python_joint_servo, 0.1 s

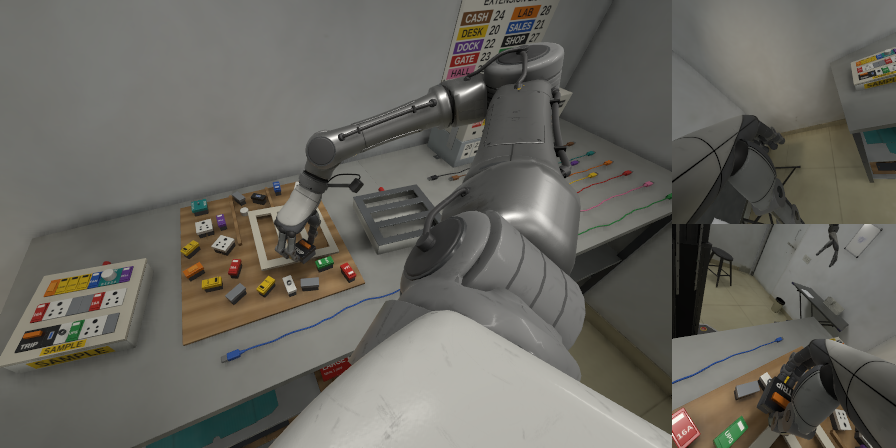R joints 32 95 -50 128 116 -46 -58, 426 -358 118, 1 -1 -100, 8 100 -1, 41, tips 14 21 134, 26 78 135, 7 78 136, -11 47 60. L joints 36 137 -60 133 103 -20 18, 406 562 310, 0 0 -100, -100 0 0, 104, tips 9 10 133, 25 -112 135, 6 -113 135, -11 -113 131. Torso joints 782. Base. Head -52 46. Camera 102 -64 642, 42 -55 -72, -79 -61 0
right.servo_j([0.560, 1.652, -0.866, 2.230, 2.018, -0.808, -1.020])
right.gripper.move(0.041)
right.move_thumb(0.014, 0.021, 0.134)
right.move_index(0.026, 0.078, 0.135)
right.move_middle(0.007, 0.078, 0.136)
right.move_ring(-0.011, 0.047, 0.060)
left.servo_j([0.622, 2.399, -1.040, 2.316, 1.793, -0.341, 0.319])
left.gripper.move(0.104)
left.move_thumb(0.009, 0.010, 0.133)
left.move_index(0.025, -0.112, 0.135)
left.move_middle(0.006, -0.113, 0.135)
left.move_ring(-0.011, -0.113, 0.131)
torso.move(0.782)
base.move(0.000, 0.000, 0.000)
head.move(-0.916, 0.801)

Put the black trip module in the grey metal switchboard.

right.servo_j([0.503, 1.716, -0.826, 2.120, 2.219, -0.969, -1.383])
right.gripper.move(0.026)
right.move_thumb(0.015, 0.033, 0.132)
right.move_index(0.025, 0.072, 0.134)
right.move_middle(0.006, 0.071, 0.134)
left.servo_j([0.621, 2.399, -1.039, 2.316, 1.791, -0.341, 0.321])
base.move(0.000, 0.000, -0.001)
head.move(-0.914, 0.801)
